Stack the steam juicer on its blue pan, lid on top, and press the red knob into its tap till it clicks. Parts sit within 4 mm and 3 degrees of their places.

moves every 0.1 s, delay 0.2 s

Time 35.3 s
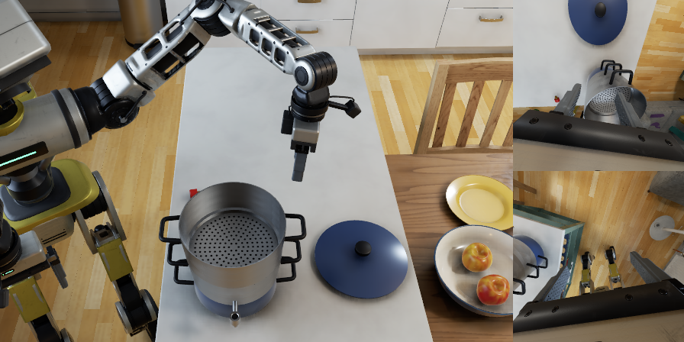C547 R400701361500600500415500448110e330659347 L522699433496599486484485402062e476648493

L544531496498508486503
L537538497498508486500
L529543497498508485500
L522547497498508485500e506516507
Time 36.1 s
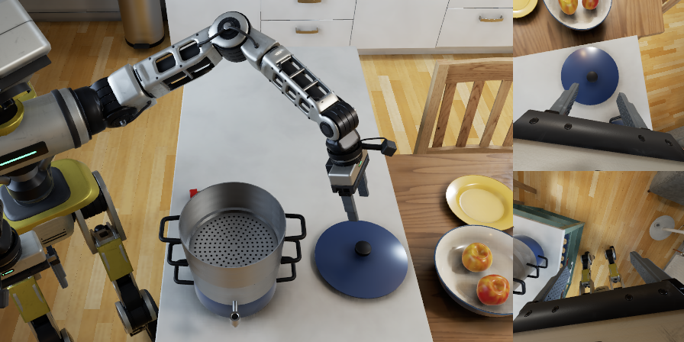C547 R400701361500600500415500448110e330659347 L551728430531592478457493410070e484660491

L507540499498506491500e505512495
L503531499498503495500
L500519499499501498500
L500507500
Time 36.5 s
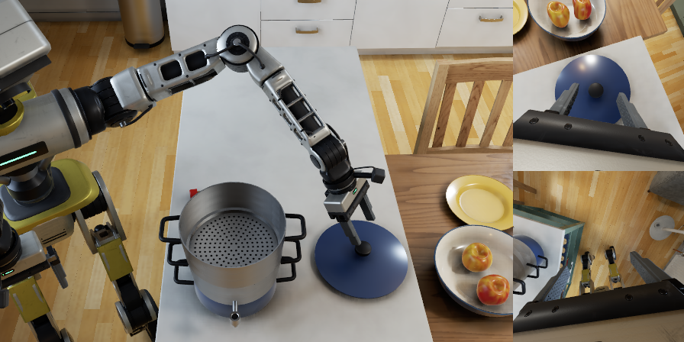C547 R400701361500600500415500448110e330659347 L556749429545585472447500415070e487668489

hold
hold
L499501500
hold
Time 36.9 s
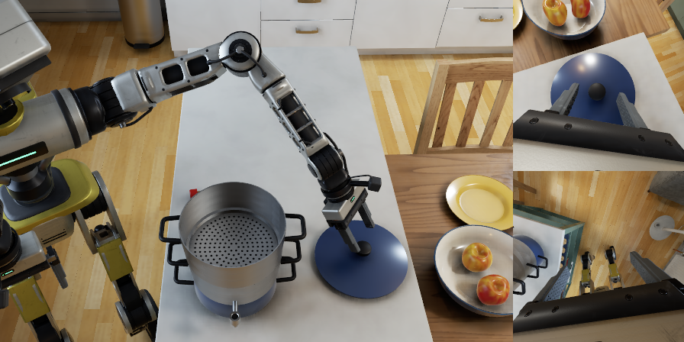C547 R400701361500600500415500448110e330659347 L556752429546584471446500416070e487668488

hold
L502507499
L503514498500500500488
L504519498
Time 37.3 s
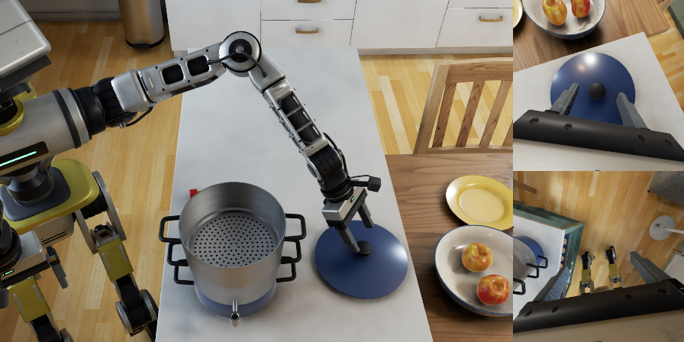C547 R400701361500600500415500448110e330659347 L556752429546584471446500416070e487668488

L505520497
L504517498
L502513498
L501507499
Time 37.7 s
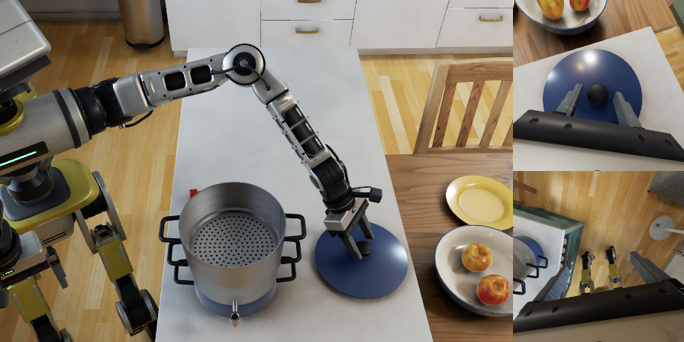C547 R400701361500600500415500448110e330659347 L558761428546584471446500416058e489672484

hold
hold
L500499500500500500460
L500500500500500500460
L500500500500500500460
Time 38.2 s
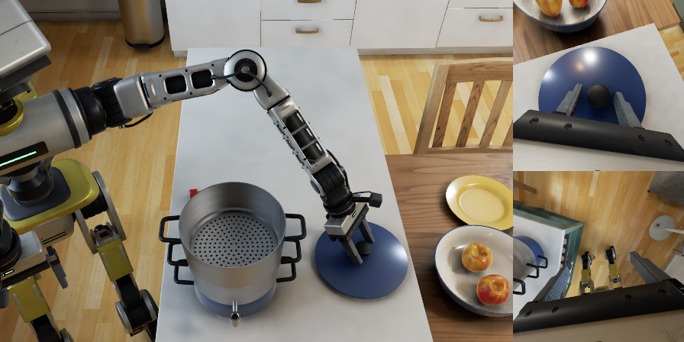C547 R400701361500600500415500448110e330659347 L558763427546584471446500416058e490674482

L500500500500500500490
L500499500500500500490
L499492500500500500490
L497482500
L496471500
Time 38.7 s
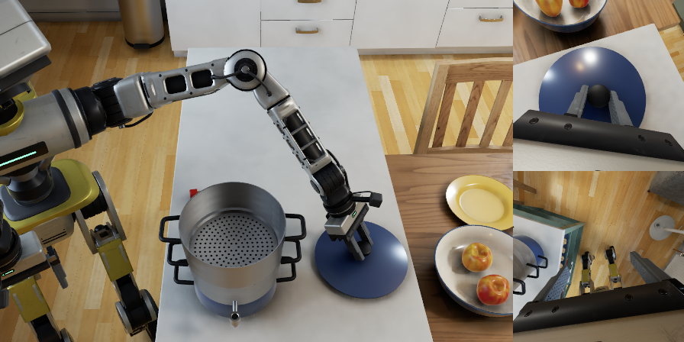C547 R400701361500600500415500448110e330659347 L558763427546584471447500416038e489673482

L495464501
L495462502e492483516
L495464502
L496470501
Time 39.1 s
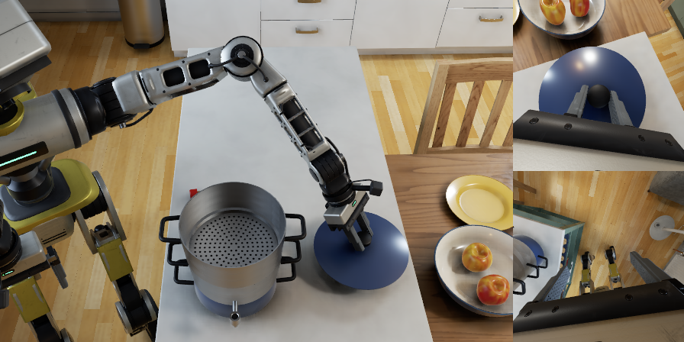C547 R400701361500600500415500448110e330659347 L556750428546584471447500416038e487667489

L497478501
L498488500
hold
hold
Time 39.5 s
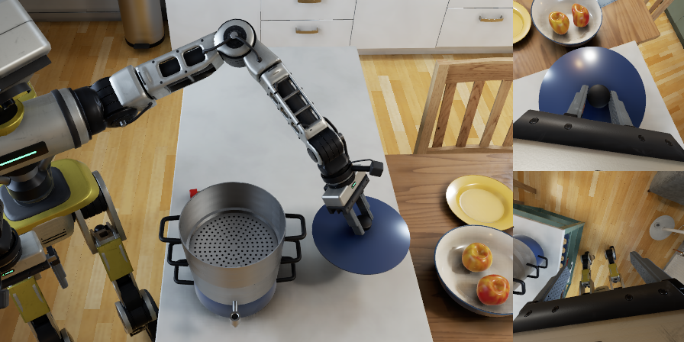C547 R400701361500600500415500448110e330659347 L555739429546584471446500416038e485664493

L500490499500503499500
L500480499500506499500
L499471499500508500500
L499463499500510500500
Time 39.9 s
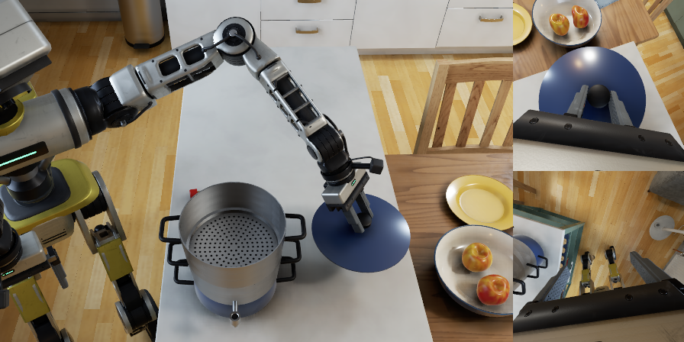C547 R400701361500600500415500448110e330659347 L555737428546584470445500416038e484663494

L499455499500513500500
L497450498500515500500
L493449497500515500500
L489449496500515500500e495489501
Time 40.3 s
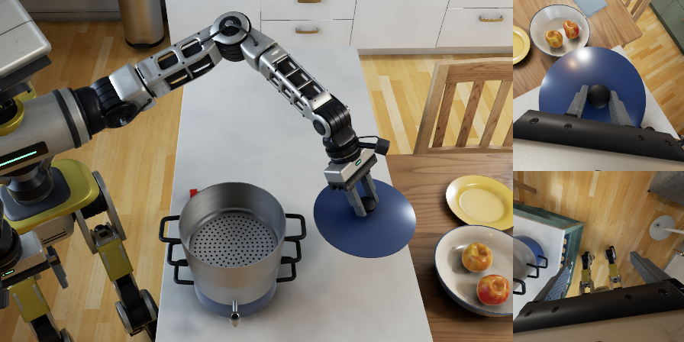C547 R400701361500600500415500448110e330659347 L554721428540584463432500426038e482664499

L480452494500515500500e494488502
L471458492499514500500e493490506
L462467490499515500500
L455475489500515500500
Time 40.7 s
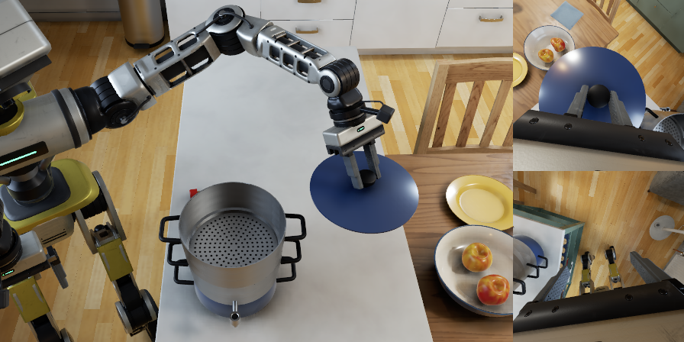C547 R400701361500600500415500448110e330659347 L549699426530584455417500444038e480661501

L451485488500515500500
L448493488500515500500
L447498488500515500500
L447500488500515500500e497505508
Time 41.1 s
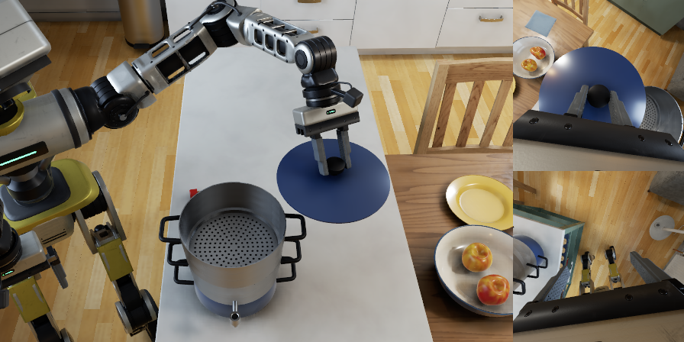C547 R400701361500600500415500448110e330659347 L530688422519584449406500465038e478660506

L447501487500515501500e497502506
L447501488500515501500
L447503488500515501500
L449506489500515501500
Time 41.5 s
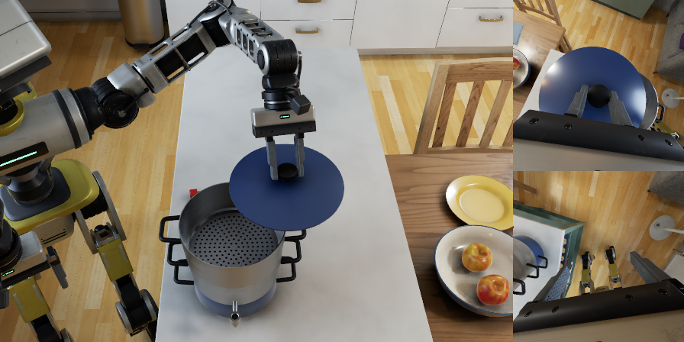C547 R400701361500600500415500448110e330659347 L503687416506584446400501490038e476662510

L459515491500514500500
L472523494500513500500
L487526497500510501500
L498525500500507501500
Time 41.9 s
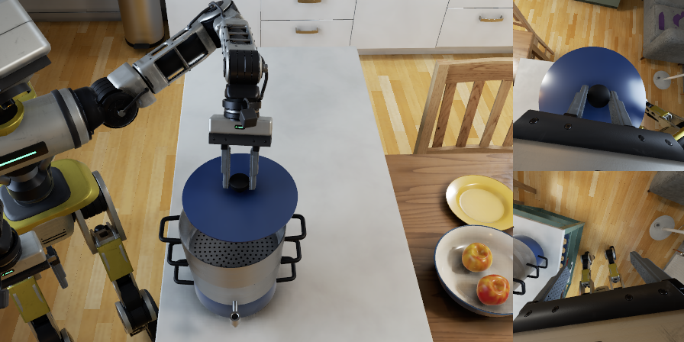C547 R400701361500600500415500448110e330659347 L485690412495584446401501510038e477664510

L502520501
L501515501500501500500
L500513500
L500512500e502511501
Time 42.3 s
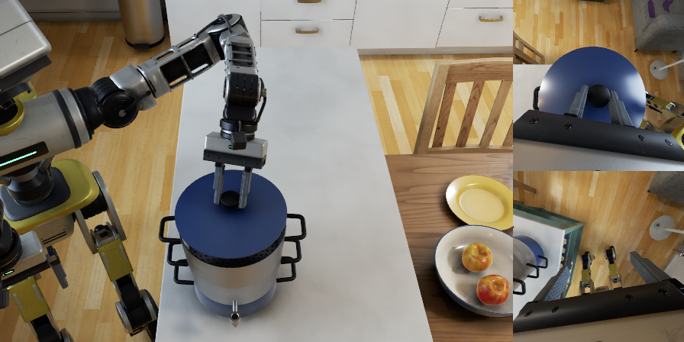C547 R400701361500600500415500448110e330659347 L482701411489584447402500521038e480672510

L500511500e501508501
L500509500e500505502
L500505500e499501503
Le499498502
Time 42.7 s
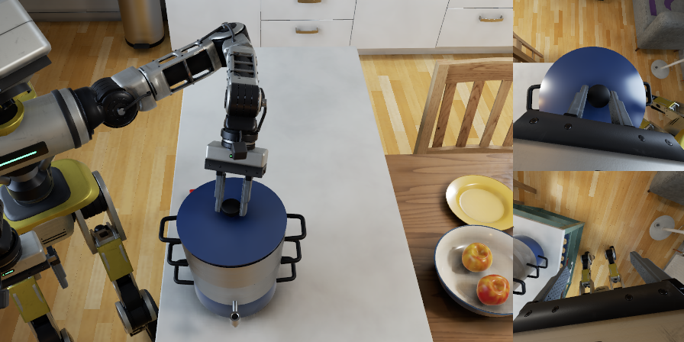C547 R400701361500600500415500448110e330659347 L482707411488584447402500522038e481677510

hold
hold
L500500500500500500523
hold
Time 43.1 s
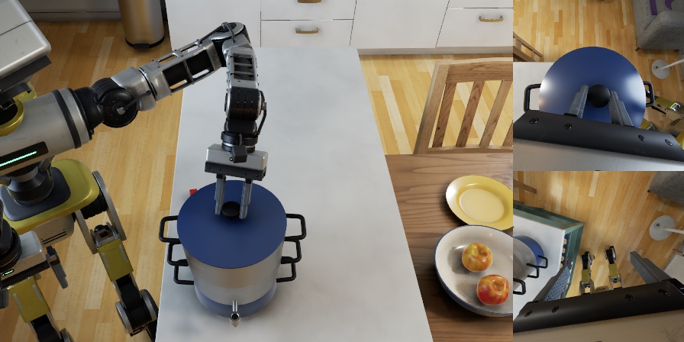C547 R400701361500600500415500448110e330659347 L482708411488584447402500522038e480677511

hold
hold
L500499501
L500491502
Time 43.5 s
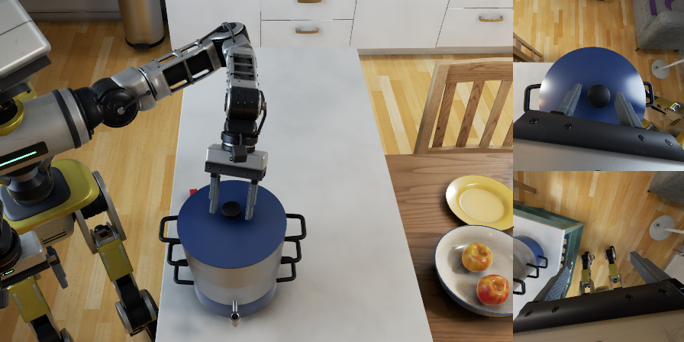C547 R400701361500600500415500448110e330659347 L482708411488584447402500522061e480677511

L501481503
L501472504
L501466504
L500469503
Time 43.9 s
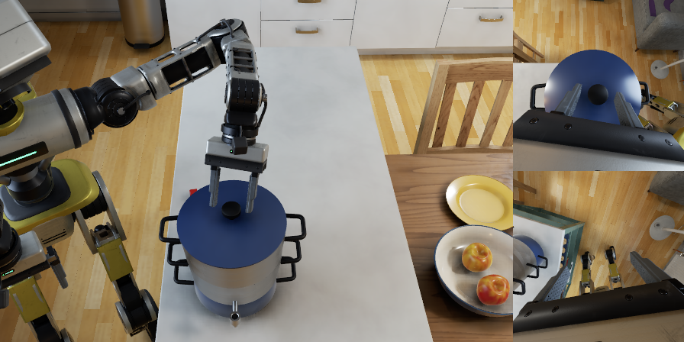C547 R400701361500600500415500448110e330659347 L482701413488584447402500522061e479673511

L500477502
L500487501
hold
hold
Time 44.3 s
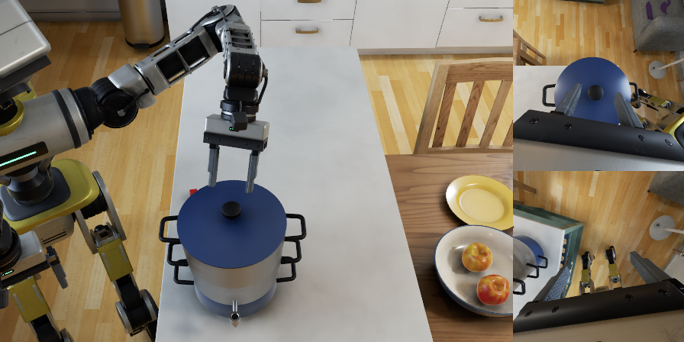C547 R400701361500600500415500448110e330659347 L483690414489584447402500522061e477666511

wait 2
B500500501
B500500505
B500500513
B500500523
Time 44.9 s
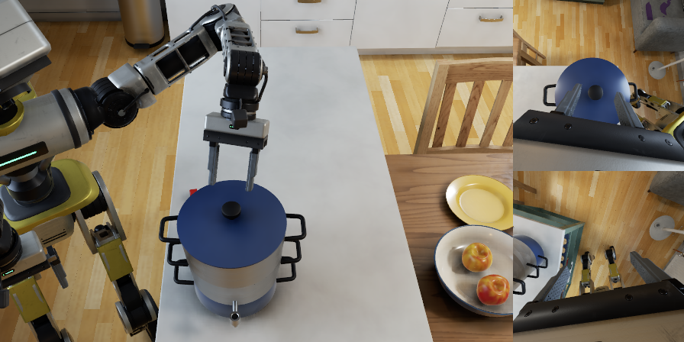C547 R400701361500600500415500447110e330659347 L483690414489584447402500521061e477666511

L501500501 B500500532
R501500501 B500500541
B500500549
B500500556
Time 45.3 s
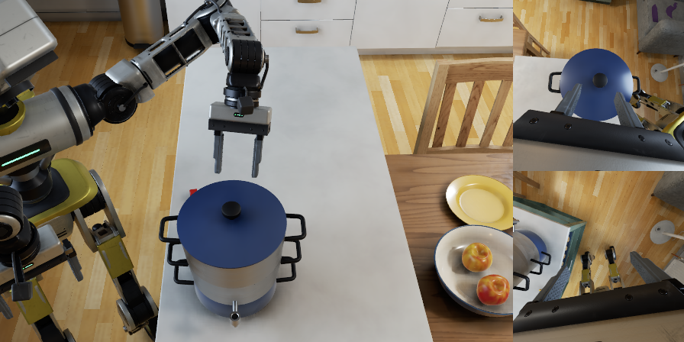C547 R408701364500600500419500441110e337659345 L486690424493584446401500513061e473666518

L500500501 B500500562
B500500568
B499500572
B499500575
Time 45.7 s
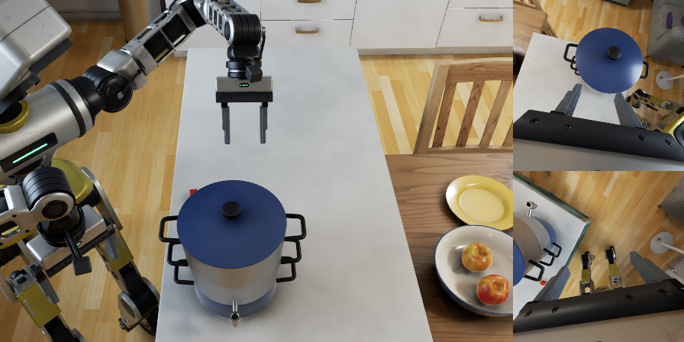C547 R423701374500600500431500427110e357659342 L489690447503584446400500495061e461666536

B500500578
B500500579
R501500500 B500500578
B500500577
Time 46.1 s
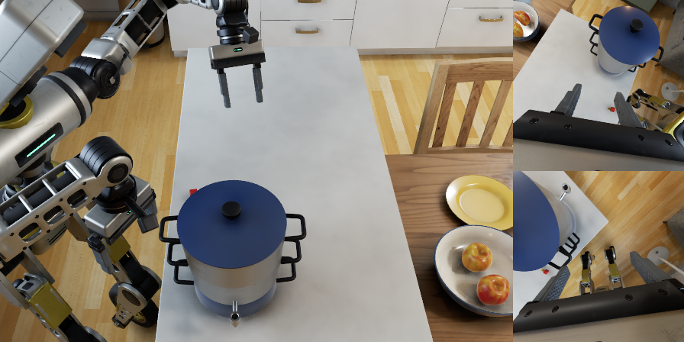C547 R441701391500600500451500413110e383659344 L487690477515584448404500472061e439666557

B500500575
B500500571
B500500566
B500500561
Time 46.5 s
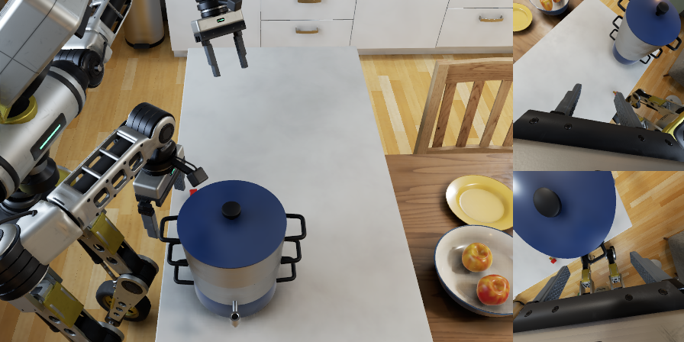C547 R454701411500600500473500404110e409659352 L479690506527584453413500450061e413666572

B500500554
B500500546
R500500499 B500500538
B500500530
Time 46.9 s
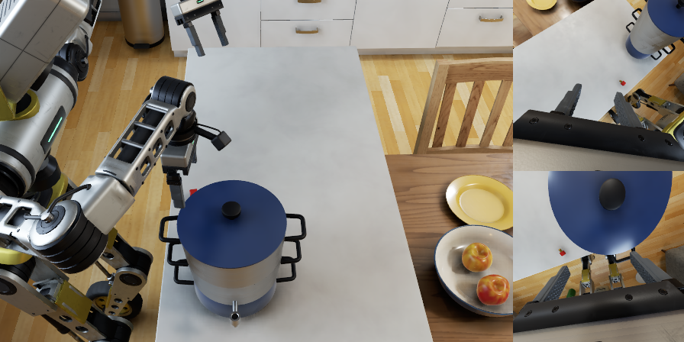C547 R460701428500600500490500400110e428659363 L468690526535584459424500435061e390666579

L501500499 B500500521
B500500511
R500500499
L500500499
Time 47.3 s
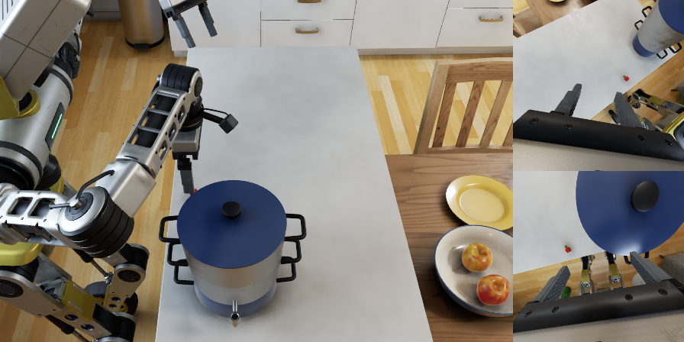C547 R462701436500600500499500400110e436659369 L462690534539584462430500429061e377666581

hold
hold
hold
R498507507500499499494
R496514515500498497483
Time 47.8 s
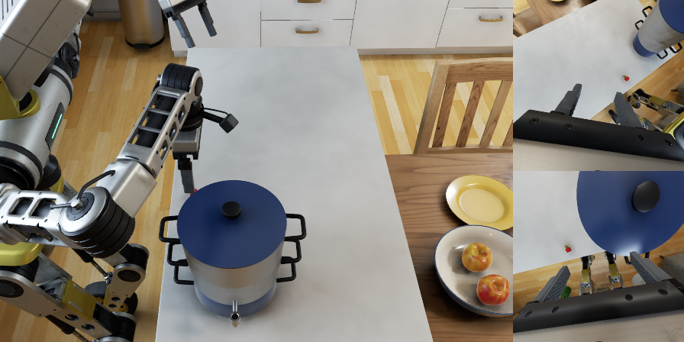C547 R462701436500600500499500400110e436659369 L462690534539584462430500429061e377666581

R495522523500498495500
R493528530501497494487
R491532534501496494500
R491534536501496493487
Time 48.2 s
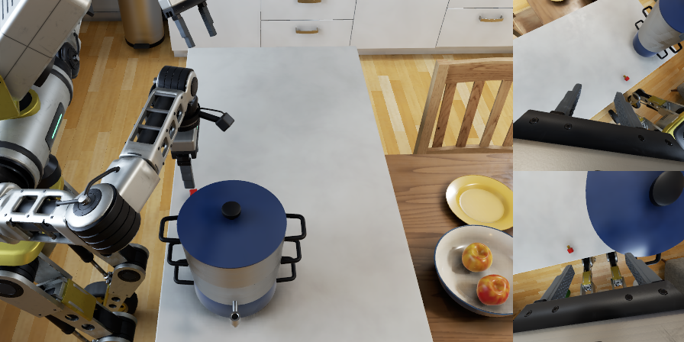C547 R460709444506600500502500400081e440661375 L462690534539584462430500429061e377666581

R491534537501496493500
R491535537501496493488e509507534
R492536535501496493500
R492538532501496493500
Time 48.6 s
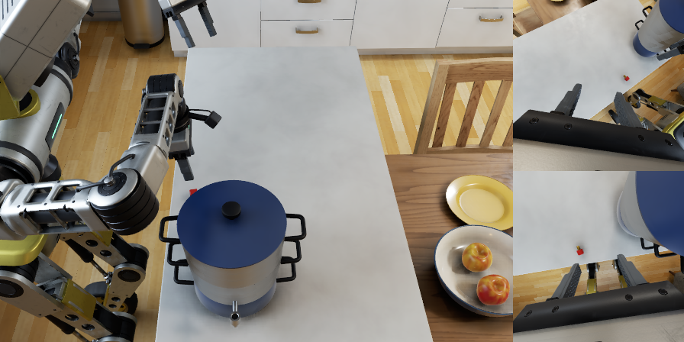C547 R457722458515599502507501400067e444664385 L462690534539584462430500429061e377666581

R494542527501496493500
R496545522501496492500
R498545515501496493500
R499543509501497494500
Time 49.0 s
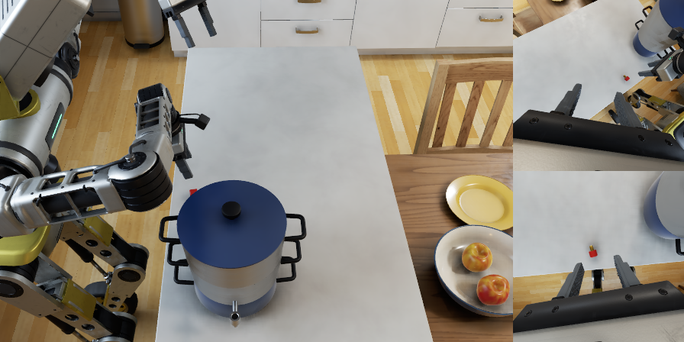C547 R453742473526596504514500401055e447672403 L462690534539584462430500429061e377665581

R500534504501498496500
R500524501
R500513500
hold
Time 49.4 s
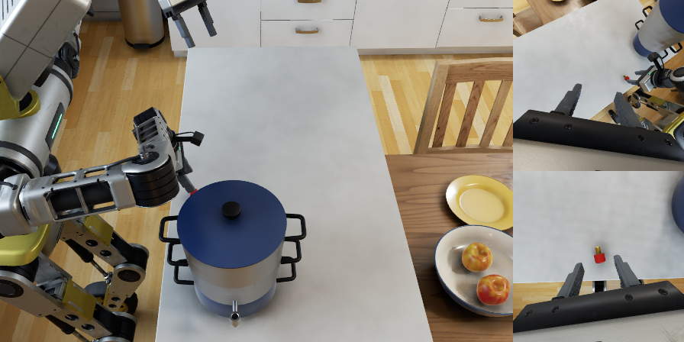C547 R453759477533594506518500402055e448680409 L462690534539584462430500429061e377666581

hold
hold
R501507500
R502513500500500500489
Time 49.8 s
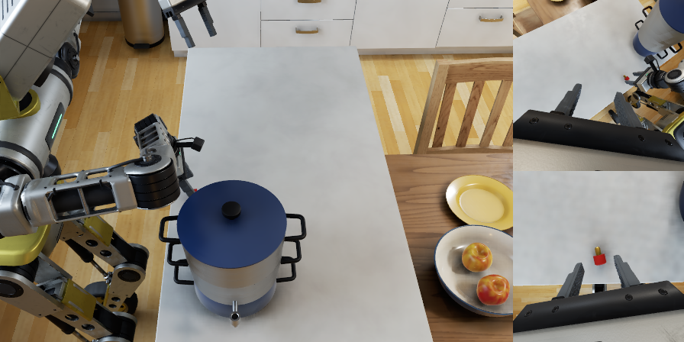C547 R453761477533594506518500402055e448681409 L462690534539584462430500429061e377666581

R502516500
R502516501
R502515500
R501512500
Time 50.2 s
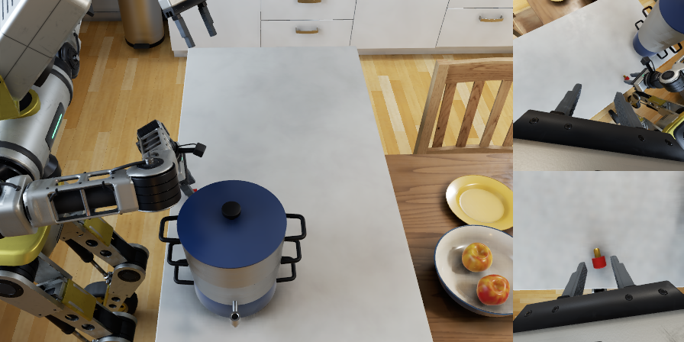C547 R454767477533594506518500402044e449684410 L462690534539584462430500429061e377666581

R500507500
hold
hold
R500500500500500500460
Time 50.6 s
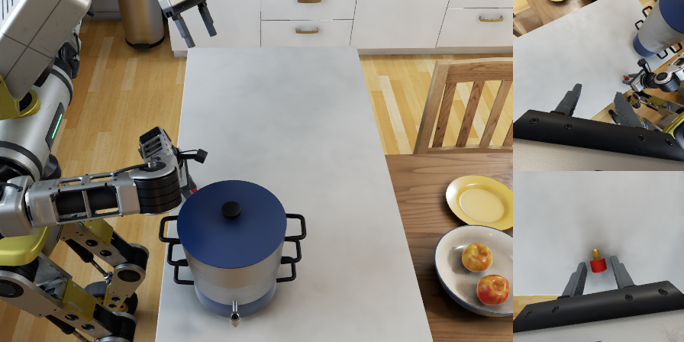C547 R454771477533594506518500402044e449687411 L462690534539584462430500429061e377666581

R501500500500500500460
R500500500500500500463
R500500500
R500498500
R500492500
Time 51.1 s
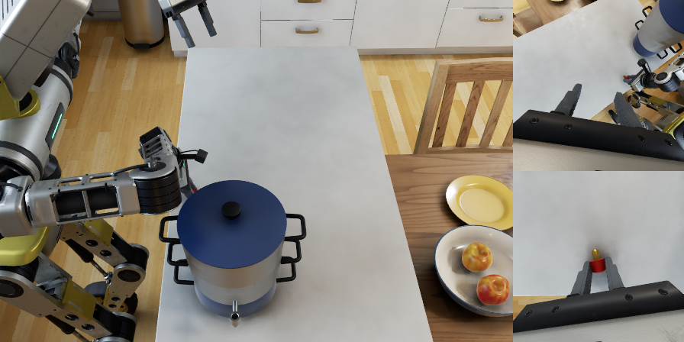C547 R454771477533594506518500402024e449687410 L462690534539584462430500429061e377666581

R500484500
R500477500
R500472500
R500475500
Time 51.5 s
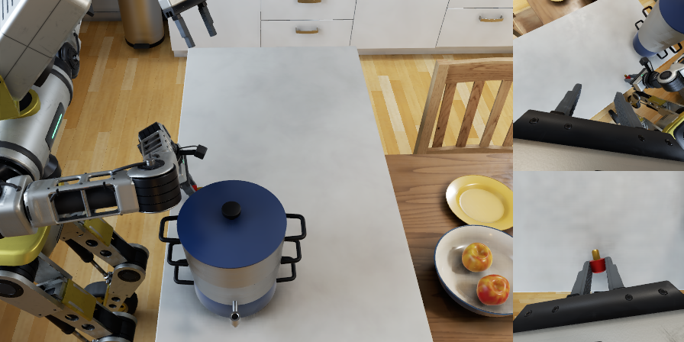C547 R454766477533594506518500402024e449685410 L462690534539584462430500429061e377666581

R500481500
R500490500
R500497500
hold
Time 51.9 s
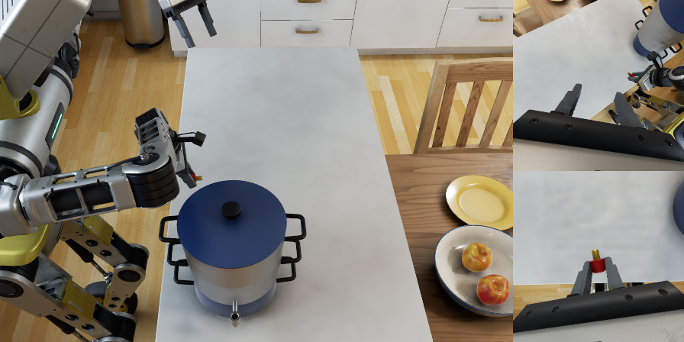C547 R454756477533594506518500402024e448679408 L462690534539584462430500429061e377666581

hold
R501492498502502501500
R501483496503504503500
R501473493504505506500
R501466491506507508500
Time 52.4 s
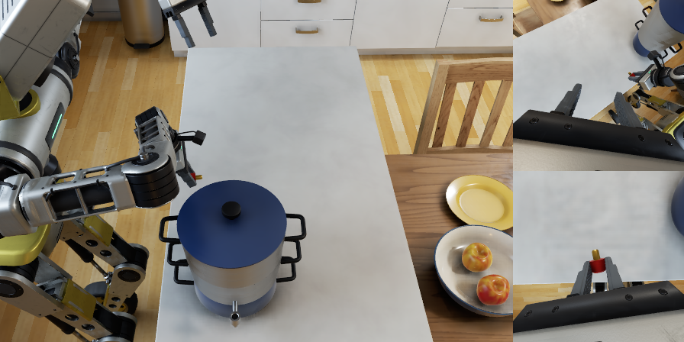C547 R454755477533594507517501401024e448677407 L462690534539584462430500429061e377666581

R501459489507509509500
R502455489508510510500
R502453489508510511500
R502452487508510511500e492486473
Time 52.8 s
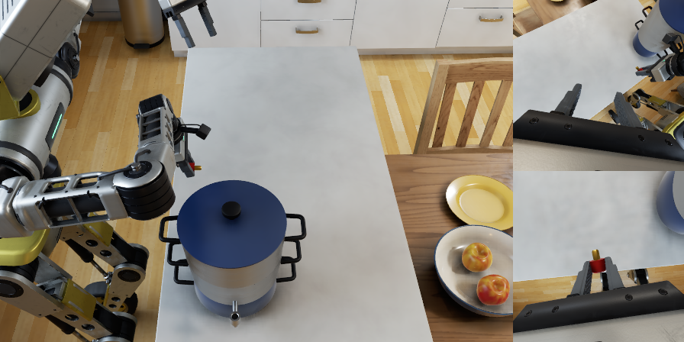C547 R455740473523596512506511401024e448672396 L462690534539584462430500429061e377666581

R503452485508510511500e491487473
R504453483508510511500e491491473
R506457478508510511500
R507461473508510511500
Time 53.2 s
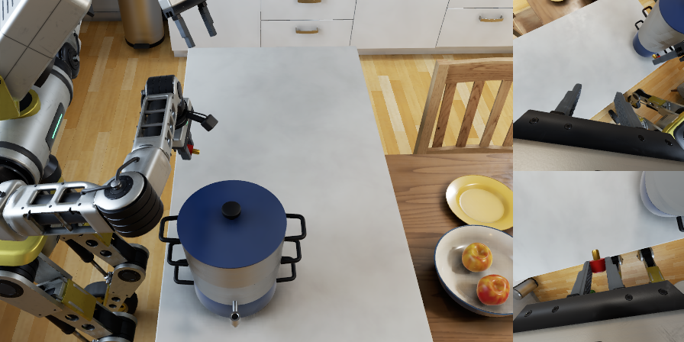C547 R456716466508597524485525404024e443666380 L462690534539584462430500429061e377666581

R509466467508510510500
R510472462508510510500
R511480458508510511500
R512487455508510511500
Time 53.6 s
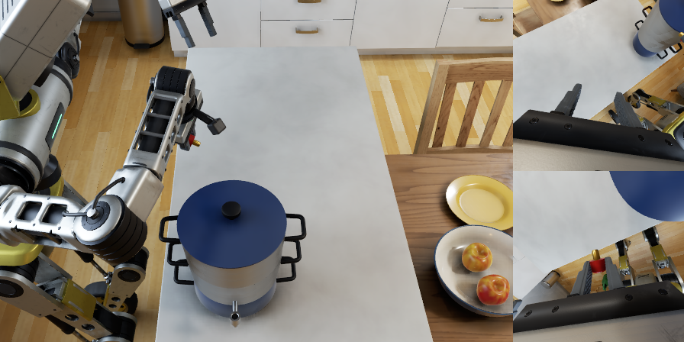C547 R459699453498593536466533412024e437667365 L462690534539584462430500429061e377666581

R513493454508511511500e480512467
R513496454508511511500
R513498454508510511500
R514499453508510511500
